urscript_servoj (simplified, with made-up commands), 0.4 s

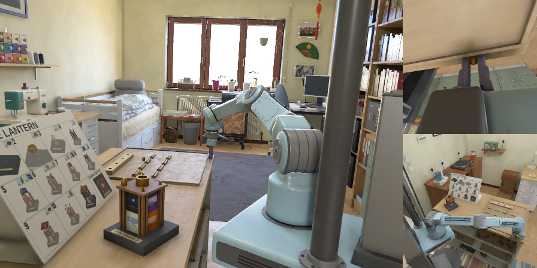R joints 53 73 40 50 -65 81 -72, 598 -440 18, 0 0 -100, 47 -88 0, 13. Torso joints 564. Base. Camera -179 821 413, 54 -82 -19, -83 -56 4
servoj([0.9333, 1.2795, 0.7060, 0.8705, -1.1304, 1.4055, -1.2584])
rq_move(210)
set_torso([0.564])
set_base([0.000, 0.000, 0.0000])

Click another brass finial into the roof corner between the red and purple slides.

servoj([0.9741, 1.1723, 0.7299, 1.0719, -1.1174, 1.3434, -1.1409])
rq_move(255)
